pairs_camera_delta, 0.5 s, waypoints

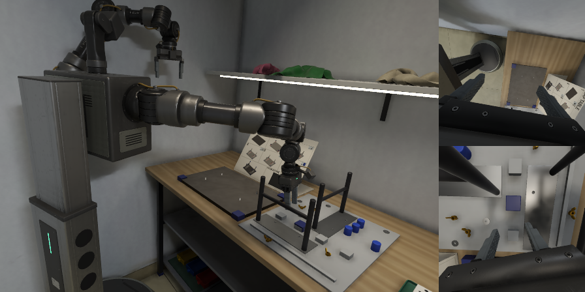R 280 225 1001, 7 98 19, -60 19 -78, 55. L -244 -342 1252, -6 96 29, 83 -11 55, 110. Base. Camera 573, 6 -96 -29

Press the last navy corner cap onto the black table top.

R: position x=+36 y=+30 z=-39 rotation rx=-2.6 ry=+13.7 rz=+2.1 | L: position x=+0 y=+0 z=+0 | base forward=+0 left=+0 turn_left=+0.0
